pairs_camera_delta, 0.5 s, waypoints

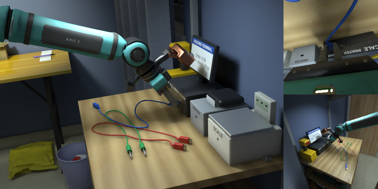R 106 23 1182, 58 70 41, -23 -34 91, 17. Camera 1338, -9 -93 -37

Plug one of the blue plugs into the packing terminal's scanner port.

position x=+16 y=-3 z=+3 grip=-8
